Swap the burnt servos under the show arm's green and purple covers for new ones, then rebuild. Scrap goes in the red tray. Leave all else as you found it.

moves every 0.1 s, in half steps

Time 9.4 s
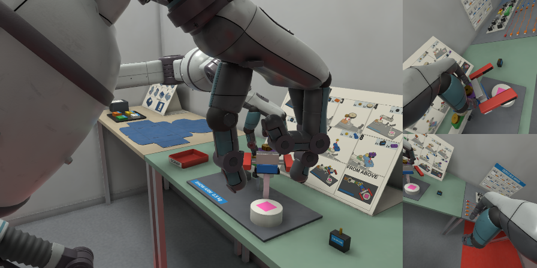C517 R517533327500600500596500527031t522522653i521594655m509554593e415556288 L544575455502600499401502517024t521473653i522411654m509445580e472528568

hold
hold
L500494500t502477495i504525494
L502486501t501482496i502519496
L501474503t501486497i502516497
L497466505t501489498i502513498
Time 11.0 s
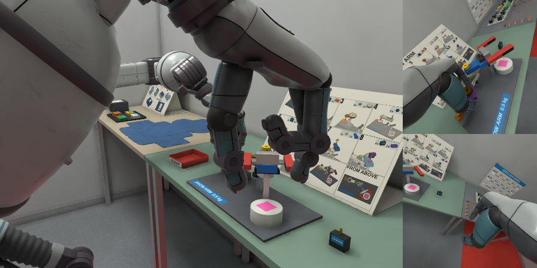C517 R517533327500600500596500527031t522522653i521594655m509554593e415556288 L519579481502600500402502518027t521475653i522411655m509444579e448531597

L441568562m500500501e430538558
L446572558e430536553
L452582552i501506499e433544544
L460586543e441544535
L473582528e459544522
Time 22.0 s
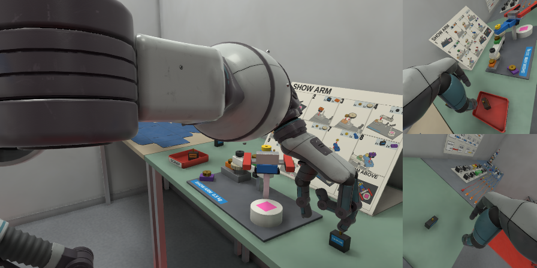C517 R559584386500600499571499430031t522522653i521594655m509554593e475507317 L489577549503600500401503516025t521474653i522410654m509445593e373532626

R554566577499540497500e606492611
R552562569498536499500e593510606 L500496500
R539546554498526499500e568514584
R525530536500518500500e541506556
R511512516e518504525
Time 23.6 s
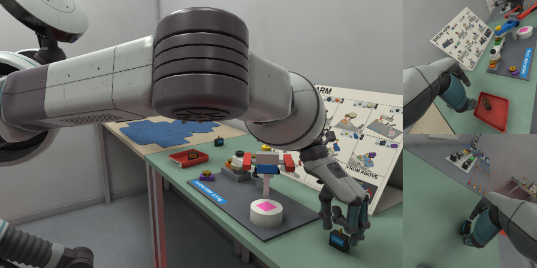C517 R577605406501600498544497410030t522523653i522593655m509554593e500510347 L489574549503600500401503516025t521474653i522410654m509445593e373531626

R500514500t500504500i501495500
Rt499503500i500495500
Ri500496500
Rt500503500i500495500
Rt500502500i500497500
Rt501506499i501494499m500500497
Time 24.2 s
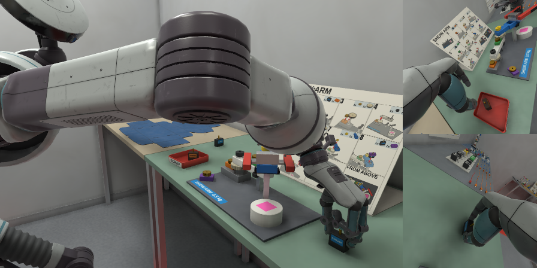C517 R578608406502600498544497410021t521528653i522586655m509554593e500511347 L489574549503600500401503516025t521474653i522410654m509445593e373531626

Rt501510498i501491497m500499496
R500502500m500499496
Rt501511498i501490498m500500496
Rm500500496
Rm500500496
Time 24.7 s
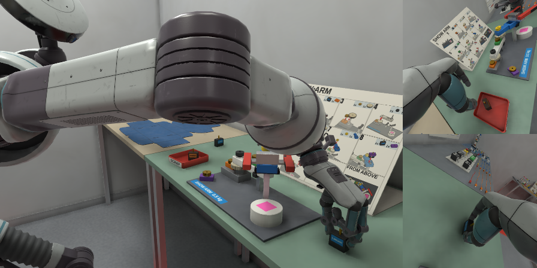C517 R578608406502600498544497410019t521529653i522585654m509554586e500511347 L489574549503600500401503516025t521474653i522410654m509445593e373531626

R500492500t501509499m500500496
R500476500t500508499i501491499m500500496
R501448503500498500500t500507499i501492499m500500496
R499418506499496502500i501493499m500501497
R494396513501494503500t501507499e483458490
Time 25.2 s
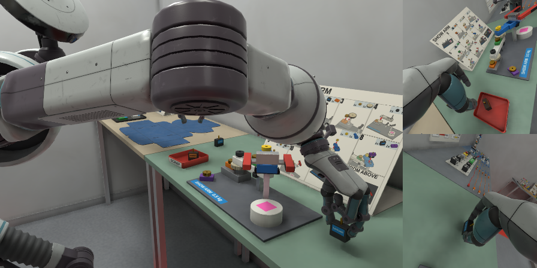C517 R578598407502600498545497411020t521529653i522585655m509554580e498506346 L489574549503600500401503516025t521474653i522410654m509445593e373531626

R489388519501492503500t501506499m500502499e482456491
R483390527498488503500i501494499e483456494
R477396538497484505500
R473400549498480508500t500506499m500500501
R467408557498478508500
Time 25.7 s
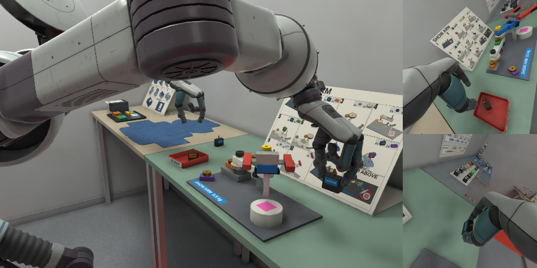C517 R573571414498600497555498417021t522529653i523585655m509556579e494495345 L489574549503600500401503516025t521474653i522410654m509445593e373531626

R459416567498472508500
R454426575496468510500e497462524
R450438582495466511500e501466529
R448448585495464511500e504468533
R446462589497464512500e504470535
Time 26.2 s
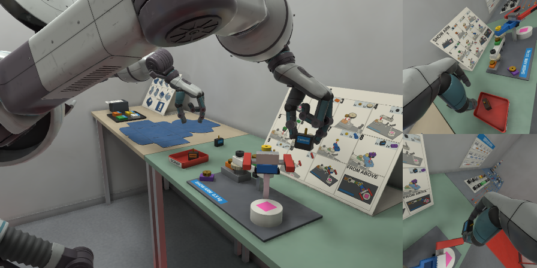C517 R562555431493599492574500433021t522529653i523585655m509556580e493485352 L489574549503600500401503516025t521474653i522410654m509445593e373531626

R446472589497462512500e508476537
R444494588497464512500e513486541
R446522584498464511500e517496541
R456556569498470511500e524514538
R470580550499480506500e526526530
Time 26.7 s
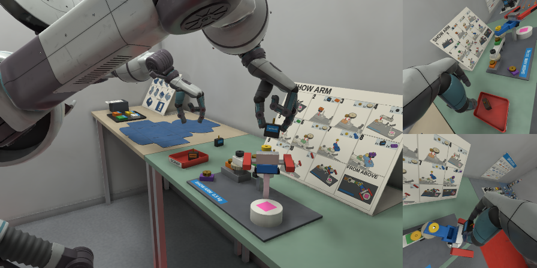C517 R546555454487598484592506462021t522529653i523585655m509556580e497482362 L489574549503600500401503516025t521474653i522410654m509445593e373531626

R483584527500490504500e524532519
R491568511
R499538502
R498516499503500499500
hold
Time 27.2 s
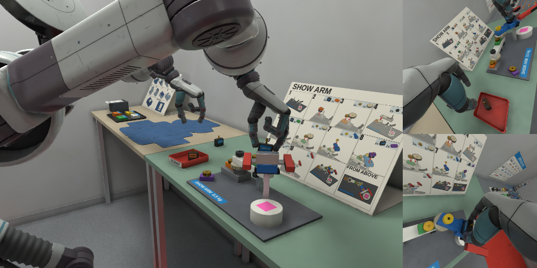C517 R544569457485598483594508466021t522529653i523585655m509556580e501487365 L489574549503600500401503516025t521474653i522410654m509445593e373531626

hold
hold
R503500499t500508498i501492498m500499501
R504502498t501514497i502486496m500499502
R507506497t502520495i503480494m500500501
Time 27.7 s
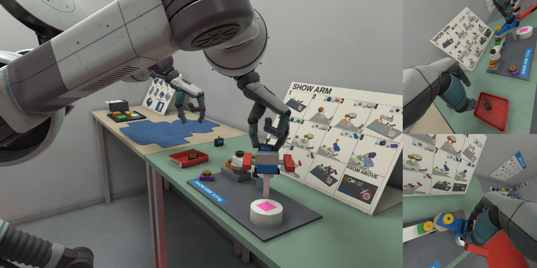C517 R544570457486598484594508466020t522529653i523584654m509555581e501487365 L489574549503600500401503516025t521474653i522410654m509445593e373531626

R508508495498498499500i503481495m500501499
R507506497t502521495m500501498
R504504500t501520495i503481495m500500498
R505502503
R507502504
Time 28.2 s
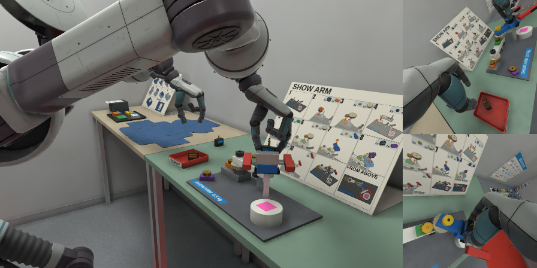C517 R546571457486598483594508467020t522530653i523584655m509556579e501488365 L489574549503600500401503516025t521474653i522410654m509445593e373531626

R507500504504500498500
R503500499506500494500
R497502493512500488500
R492504490516500482500
R490506489519500481500
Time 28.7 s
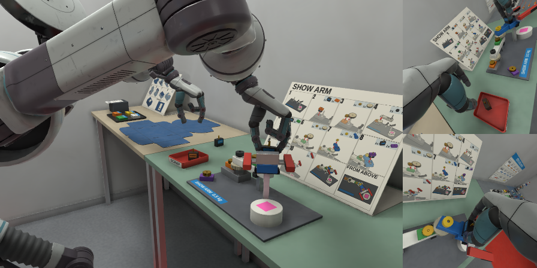C517 R546571456495600492594502467020t521530653i523584655m509556579e499489360 L489574549503600500401503516025t521474653i522410654m509445593e373531626

R490508489518500483500
R493510493513500487500
R495512497
R497516498
R498522499e505514499
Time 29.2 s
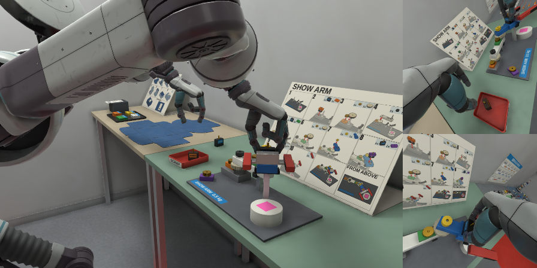C517 R545572455503600500594497467019t521531652i523585655m509556579e497491354 L489574549503600500401503516025t521474653i522410654m509445593e373531626

R502502501500500500500
R500500500
hold
hold
R500498500
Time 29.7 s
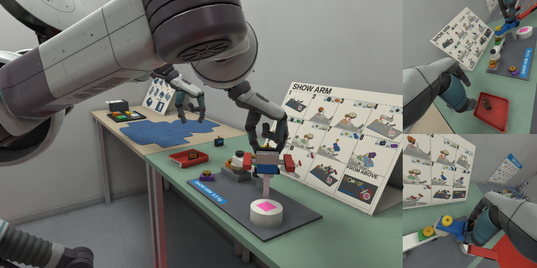C517 R545572456503600500595497467019t521530653i523585655m509556579e497491353 L489574549503600500401503516025t521474653i522410654m509445593e373531626

hold
hold
R500496500t502514497i502484496
R500490500t501511498i501487497
R500486500t501509499i501489498
R500486500499500502500t501508499i501491499
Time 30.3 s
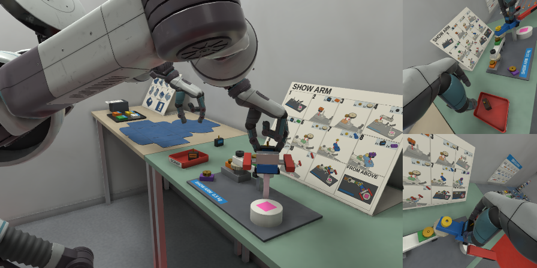C517 R545571456503600500594497467020t521530653i523585655m509556579e497491353 L489574549503600500401503516025t521474653i522410654m509445593e373531626

R500484500497500505500t501508499i501492499
R503480502493500507500t501508499i501493499
R506486506487500513500t500507499
R506500509481500519500
R506510509480502521500
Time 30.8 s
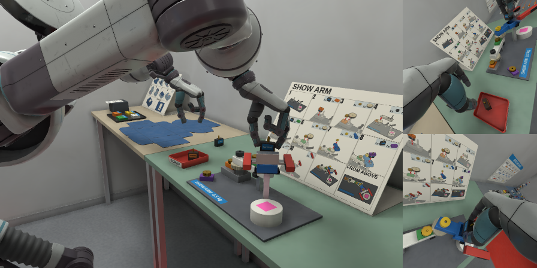C517 R545567456496600493594501467021t521529653i522585655m509556579e498487359 L489574549503600500401503516025t521474653i522410654m509445593e373531626

R506514506484502518500i501494499
R502508504489500510500t500506499
R500504500495500504500m500500501
hold
hold
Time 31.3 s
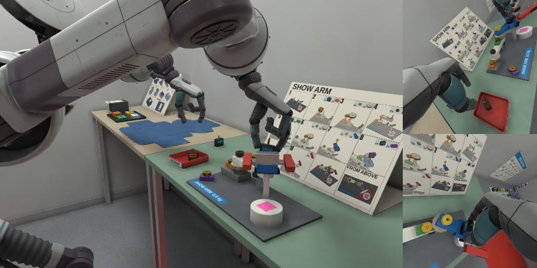C517 R545570456485598483594508466021t521529653i523585655m509556580e500486365 L489574549503600500401503516025t521474653i522410654m509445593e373531626

hold
R500500500500498500500t500510498i501491498m500500501
R500504500497496501500t501516496i502484496
R500510500495494501500t502521495i503480494
R502512501m500500499
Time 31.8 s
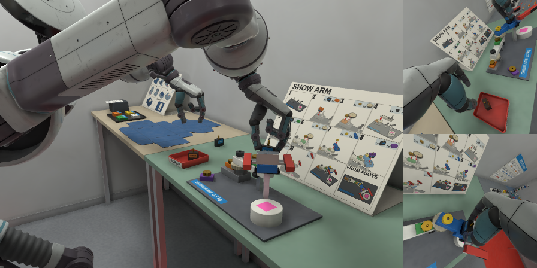C517 R545571456485597481595508469019t521530653i523584655m509556581e501486366 L489574549503600500401503516025t521474653i522410654m509445593e373531626

R502508501497498501500t502521495i504479494
R503504502i503479495m500500498
R507502504
R507502504502500497500
R503502502506500494500
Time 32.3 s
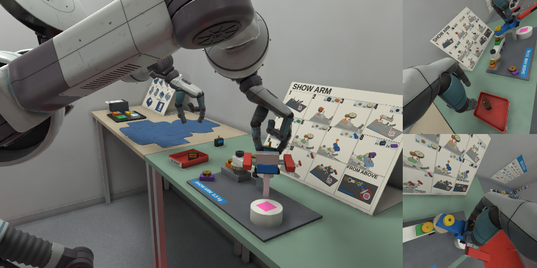C517 R546572457487597481595507469019t521530653i523584655m509556579e501487367 L489574549503600500401503516025t521474653i522410654m509445593e373531626

R498502496511500490500
R494502491517498484500
R490504489519498481500
R490506489519500481500
R491508492516500486500
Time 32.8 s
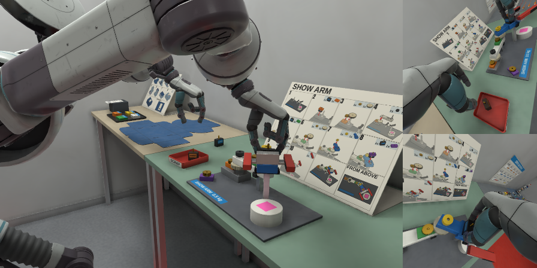C517 R545573456500600494595498470019t521530653i523584655m509556579e498489358 L489574549503600500401503516025t521474653i522410654m509445593e373531626

R494510494
R497512498
R498512499e504512498
R498512499
R498512499
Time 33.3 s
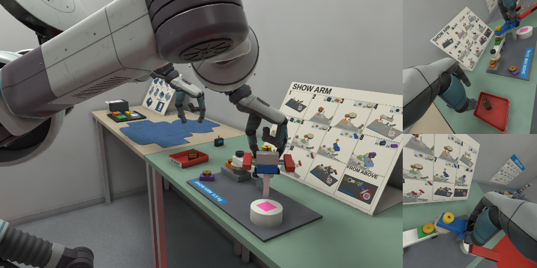C517 R545576455502600497595497470019t521530653i523584655m509556579e498491355 L489574549503600500401503516025t521474653i522410654m509445593e373531626

R498510499
hold
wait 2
R500504500t501512497i502488497
R501502498t500501500i500499500
Rt500499500i500501500
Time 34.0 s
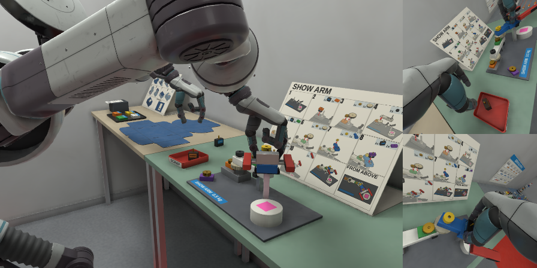C517 R545576455502600497595497470021t521529653i523585655m509556579e498492355 L489574549503600500401503516025t521474653i522410654m509445593e373531626

L501500498
R500500500t500499500i500501500 L510498487
L519498472500498500500
R502494501t500496500i499504500 L538496448500494500500
R503488499t500492500i498509499m500499506 L553496429500492500500
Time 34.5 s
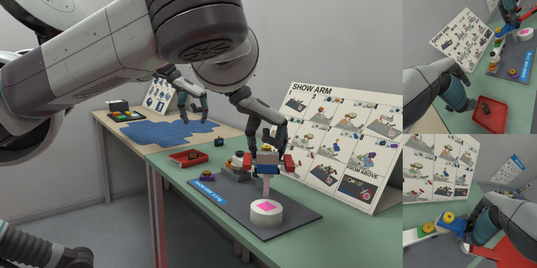C517 R545576455502600497595497470024t521527653i522587655m509556579e498491355 L492574545503600500401503515025t521474653i522410654m509445593e381532626

R503476499m500500507 L564494415500492500500e628490478
R502466497t500497500i499504499m500500507 L564494410500492500500
R507454481t500501500i500501500m500500507 L565490409500492500500
R514452457m500499506 L565492409500492500500
R528462428m499500505e463508433 L565492409501492498500e625490445
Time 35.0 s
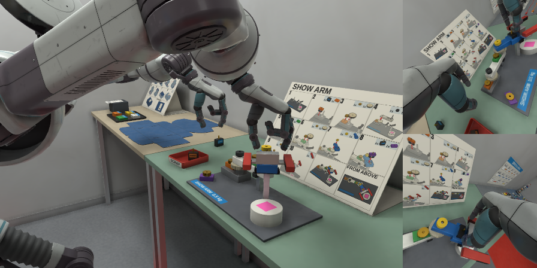C517 R546567452502600496595497470033t521521653i521595655m509554590e494488351 L510572522502600500400502507025t521474653i522410654m509445593e415530618

R537476405e457522417 L565494409501492498500e616486440
R542490392e453530413 L567492410501492498500e611488434
R543496391e451530416 L567492410500492500500e609492428
R543500391e452534421 L565494409498492499500e604492425
R542502390e450536428 L564494410498492499500e596490420
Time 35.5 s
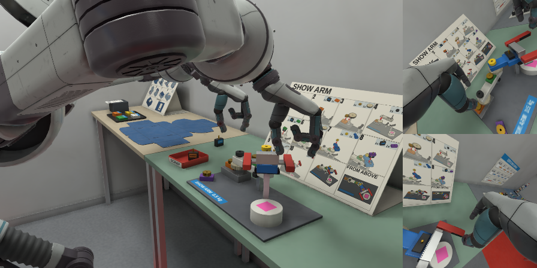C517 R557564426501600497595498470032t521522653i522595655m508555592e483495330 L527571499502600500400502500025t521474653i522410654m509445593e443527601

R540504393e453536434 L566492411501492498500e590488417
R537508401e457536443 L566492411501490498500e585492414
R529514426 L563496412499490497500e579490410
R518520455 L559502419499492497500
R509512482499500497500 L544506443
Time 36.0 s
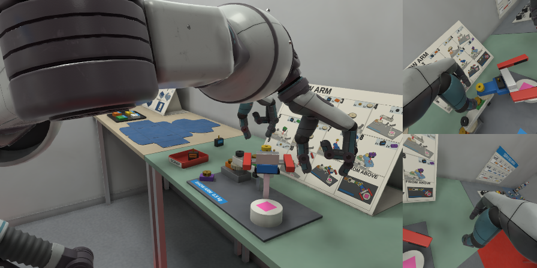C517 R565566405501600497596499470032t521522653i522595655m508555592e474502318 L543569476502600500400502492025t521474653i522410654m509445593e464525579

L525516466500498500500
L510512487
hold
L499500502499500497500
hold
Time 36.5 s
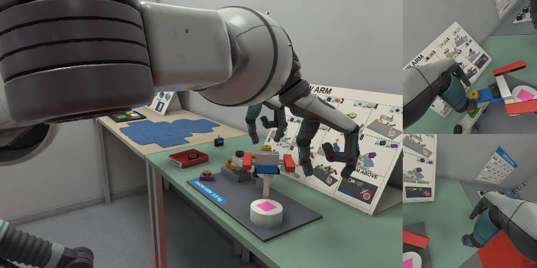C517 R565567404502600497595497470032t521522653i522595655m508555592e474503317 L547571472502600500400502491025t521474653i522410654m509445593e468526574

L500500500
Rt500499500i500501500m500500501
Rt500492502i501510502m500501514
Rt500479501i501522501m499513538
Rt500471499i504524500m498548555
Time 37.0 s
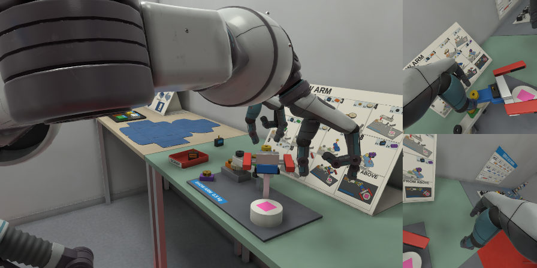C517 R566567404502600497595497470059t521507655i523612656m507561623e474503317 L547571472503600500400503491025t521474653i522410654m509445593e468526574

Rt501474497i504519498m498571543
Ri506513497m499559519
Rm500527501
Ri503504499m500509499
hold
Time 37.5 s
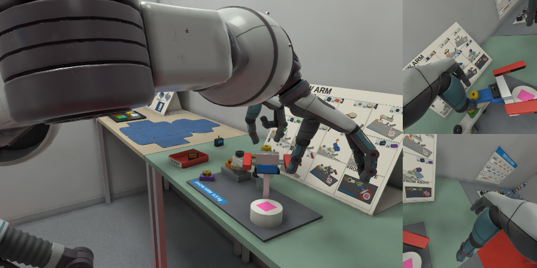C517 R566567404502600497595497470119t522486652i530630653m506629654e474503317 L547571472503600500400503491025t521474653i522410654m509445593e468526574

Rt500503501i500492501m500495500 L500506500
R500498500t500507501i500488501m500490500 L500514500501500503500
Rt500510501i500488500m500488500 L498524499
Rt500510500i500490500m500489500 L497532498500500504500
Rt499510500i500490500m500490500 L491530499e500508500
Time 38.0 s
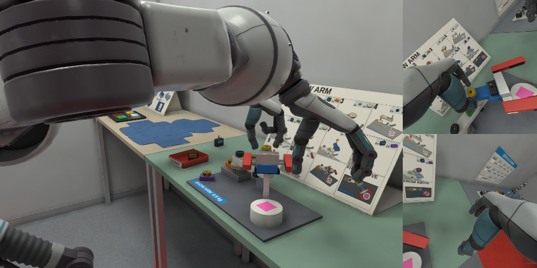C517 R566567404502600497595497470094t522498653i530613654m506614654e474503317 L546577472500600500400500491025t521474653i522410654m509445593e468529574

Rt499510500i500490500m500490500 L488516500
Rt500510500i500490500m500490500 L482500510
Rt500511500i500490500m500489500 L475498525
Rt500511500i500495500m500489500 L466500529i500502500
Rt500511500i500495500m500495500 L456502518i500506500
